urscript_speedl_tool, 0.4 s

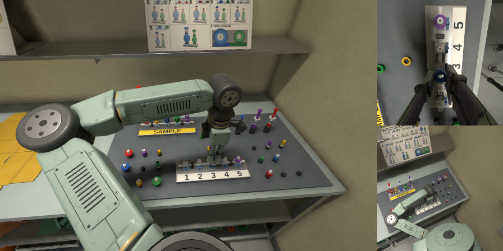R 86 439 335, 0 100 0, 7 0 -100, 21. Base. Camera 536, 0 67 74, 100 0 0

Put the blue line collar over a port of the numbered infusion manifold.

speedl(in_tool([0.002, -0.002, 0.040, 0.00, 0.00, 0.00]), a=5)
rq_move(219)
set_base([0.000, 0.000, 0.000])
